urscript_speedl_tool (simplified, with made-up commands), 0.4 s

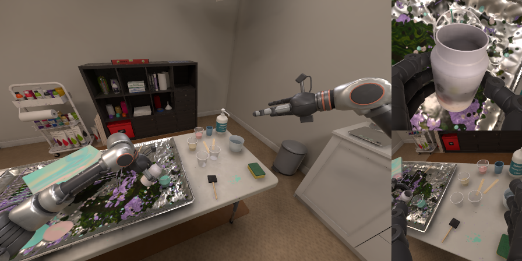R 273 205 467, -64 47 61, 74 16 65, 126, tips 0 -75 145, 23 74 147, 0 74 147, -23 74 147. L -221 526 433, 29 94 19, 56 0 -83, 54, tips 0 37 145, 23 -33 146, 0 -35 147, -23 -34 147. Base. Camera 653, 0 53 85, 100 0 0

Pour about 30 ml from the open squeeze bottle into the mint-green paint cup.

right: speedl(in_tool([0.000, 0.000, 0.000, 0.00, 0.00, 0.00]), a=5)
right: rq_move(0)
right: set_thumb([0.000, 0.000, 0.000])
right: set_index([0.000, 0.000, 0.000])
right: set_middle([0.000, 0.000, 0.000])
right: set_ring([0.000, 0.000, 0.000])
left: speedl(in_tool([-0.001, -0.001, 0.003, 0.00, -0.45, 0.00]), a=5)
left: rq_move(176)
left: set_thumb([0.000, 0.000, 0.000])
left: set_index([0.000, 0.000, 0.000])
left: set_middle([0.000, 0.000, 0.000])
left: set_ring([0.000, 0.000, 0.000])
set_base([0.000, 0.000, 0.000])
